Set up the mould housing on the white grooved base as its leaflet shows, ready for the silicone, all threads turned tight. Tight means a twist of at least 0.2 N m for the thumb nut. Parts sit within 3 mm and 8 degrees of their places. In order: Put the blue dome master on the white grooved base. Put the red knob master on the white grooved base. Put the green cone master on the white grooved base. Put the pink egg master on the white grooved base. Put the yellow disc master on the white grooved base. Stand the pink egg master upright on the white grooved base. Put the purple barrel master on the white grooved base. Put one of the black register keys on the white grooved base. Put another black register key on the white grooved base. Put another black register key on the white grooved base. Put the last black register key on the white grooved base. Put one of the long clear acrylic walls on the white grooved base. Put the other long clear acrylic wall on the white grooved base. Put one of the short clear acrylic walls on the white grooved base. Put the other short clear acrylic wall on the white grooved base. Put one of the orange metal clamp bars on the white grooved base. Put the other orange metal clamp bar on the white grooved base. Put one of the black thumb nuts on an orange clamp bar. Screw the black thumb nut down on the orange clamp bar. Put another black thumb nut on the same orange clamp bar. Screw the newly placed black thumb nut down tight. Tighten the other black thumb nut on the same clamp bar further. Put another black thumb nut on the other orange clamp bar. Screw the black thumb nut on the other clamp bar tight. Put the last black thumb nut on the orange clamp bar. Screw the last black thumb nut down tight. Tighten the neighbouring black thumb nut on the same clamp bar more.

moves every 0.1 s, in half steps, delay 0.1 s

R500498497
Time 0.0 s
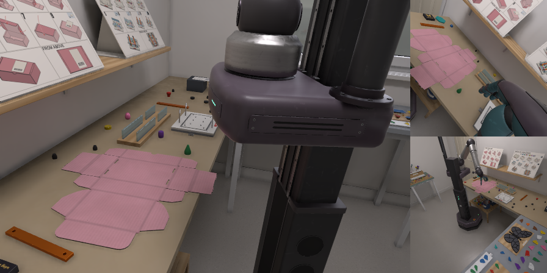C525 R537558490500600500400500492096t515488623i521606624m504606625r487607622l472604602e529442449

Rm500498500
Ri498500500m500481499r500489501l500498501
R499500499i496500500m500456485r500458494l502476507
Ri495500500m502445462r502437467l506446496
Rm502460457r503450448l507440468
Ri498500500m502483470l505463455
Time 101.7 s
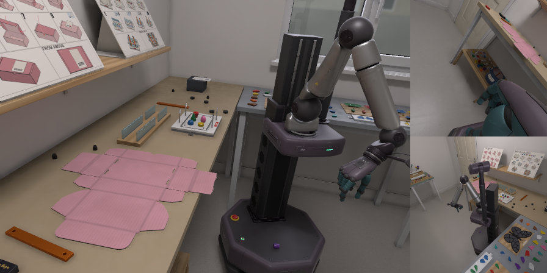C525 R629638440500600500405500468031t515515624i515578626m506543574r490540566l479539559e616513483

R498548501e500550503
R498540501e497548508
R498528501e496536511
Re497522508
R500506503
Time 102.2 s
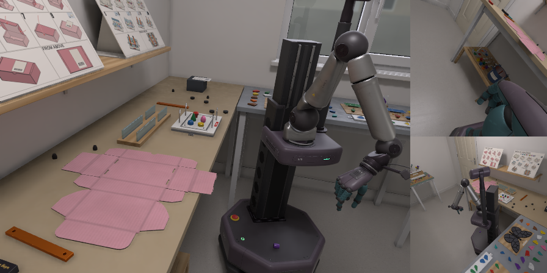C525 R629648440500600500405500468031t515515624i515578626m506543574r490540566l479539559e615524484

hold
hold
R495516507500506500500
R493532514503514500500
R490552519506524500500
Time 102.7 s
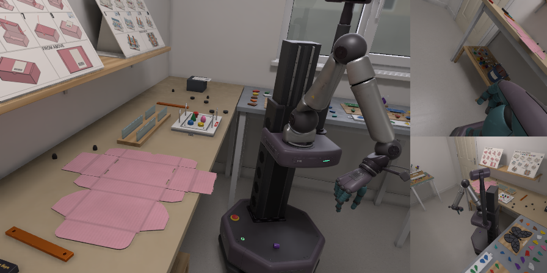C525 R629649441500600500405500470031t515515624i515578626m506543574r490540566l479539559e616525484

R489564523507532502500
R485576529510540502500
R484586533510544502500
R483590536511548501500
R482592537510548499500
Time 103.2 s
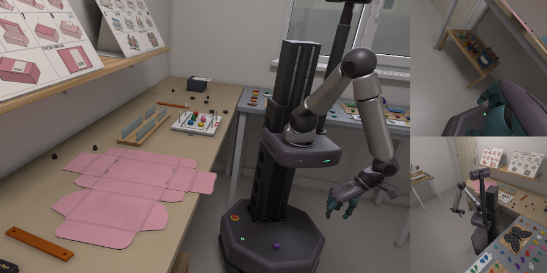C525 R626664446500600506400500495031t515515624i515578626m506543574r490540566l479539559e619533471

R482592537510550499500
R481592536511548498500
R482592534510550496500
R482592534510548496500
R481592536509550495500
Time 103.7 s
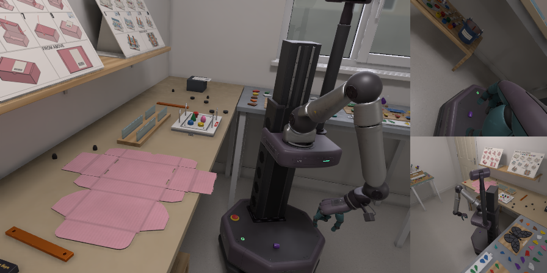C525 R623686455505599514406500534031t515515624i515578626m506543574r490540566l479539559e619552453

R481592536509548495500
R482592537510548494500e465584451
R482592537510548494500e458586455
R479590540509550492500e429592458
R477588541508550493500e413594464
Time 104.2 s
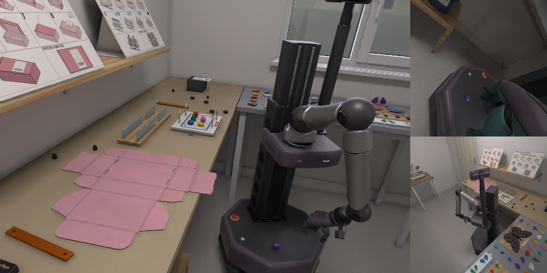C525 R619705462514597517423500564031t515515624i515578626m506543574r490540566l479539559e611570443

R477586547506550492500e400594474
R475584551506548492500e390596484
R475580556506548489500
R473576561506548489500e383590506
R470570566505548490500e377584520
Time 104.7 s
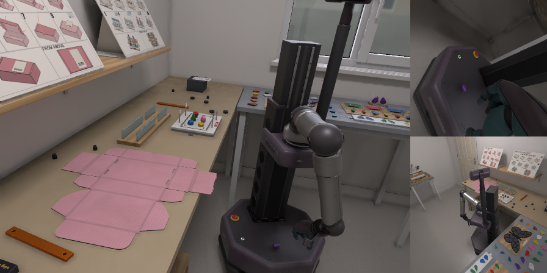C525 R615721471525596515447500585031t515515624i515578626m506543574r490540566l479539559e594586439

R467566572505550490500e375582533
R465560576502550490500e381574540
R465556578502550490500
R465548578501548489500
R465544578502544490500
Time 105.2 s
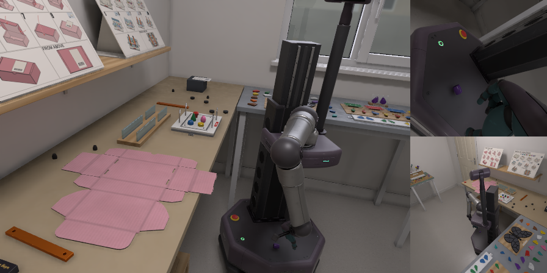C525 R608735488537593506484500599031t515515624i515578626m506543574r490540566l479539559e564605448

R470536572501540492500
R473530563501534492500
R478522551500526494500e421534574
R482518540499518496500e439528564
R490510525
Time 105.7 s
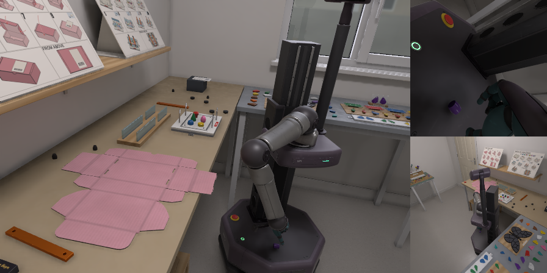C525 R603741500542591497508500600031t515515624i515578626m506543574r490540566l479539559e546614464

R495506512
hold
hold
hold
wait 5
R497508500499500490500t500505500i500495500
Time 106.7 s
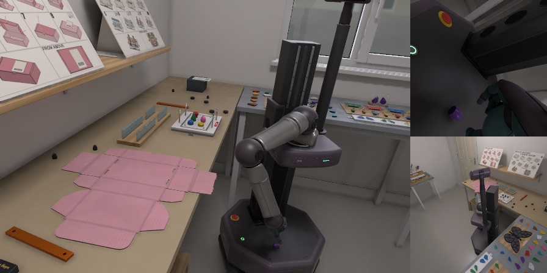C525 R602742501542590496509500600031t515515624i515578626m506543574r490540566l479539559e544615466

R494518500498498480500
R490534501498496470500t500505500i500495500
R490544501498494464500t500504499i500496499
R490550501498496464500t500501500i500498500
R493550501498496470500t500503499i500496499
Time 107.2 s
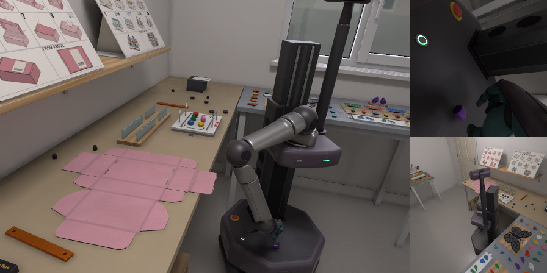C525 R601747501557582496507500600021t515522624i515572625m506543574r490540566l479539559e537622477

R496544501498498480500t500498500i500501500
R497538500498498489500t500499500i500501500
R497528500
R497518500
hold
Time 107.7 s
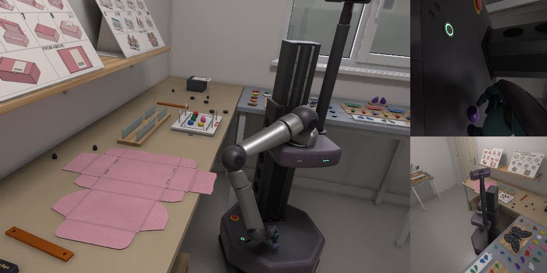C525 R601755501567574496505500600022t515521624i515572625m506543574r490540566l479539559e535634488

hold
hold
Rt500504500i500496500
hold
Rt500504500i500496500
Rt500503500i500496500
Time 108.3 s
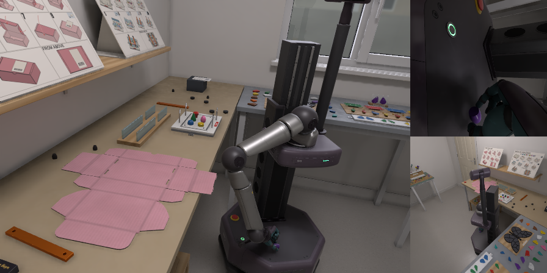C525 R600756501567574496505500600016t515525624i516569625m506543574r490540566l479539559e535635488

Rt500503500i500496500
Rt500503500i500496500
Rt500503500i500496500
Rt500503500i500496500
Rt500499500i500499500
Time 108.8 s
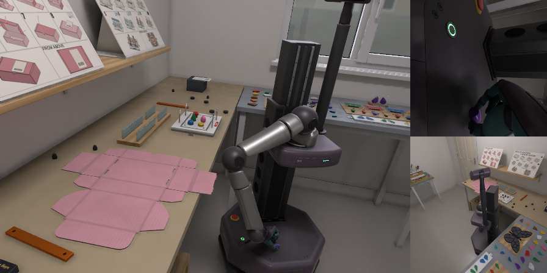C525 R600756501567574496505500600011t515528624i516564626m506543574r490540566l479539559e535635488

Rt500504499i500494498m500500499l500500499
Rt501510497i501489496m500500497r500500497l500500497
Rt501514496i502487496l501500497
Rm500500497r500500497
Rt501514497m500500497r500500497l501501498
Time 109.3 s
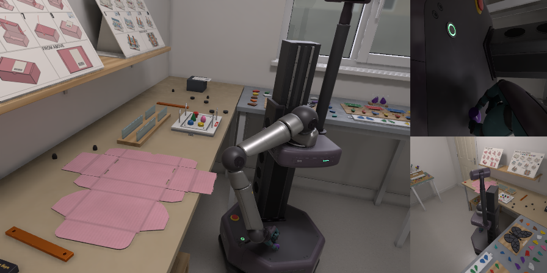C525 R600756501567574496505500600009t515529624i516562625m506544571r491540563l479540556e535635488

Rm500500497l500500498
Rm500500497r499500497l500500498
Rm500500497r499500497l500500498
hold
Rm500500497r500501498l500501498
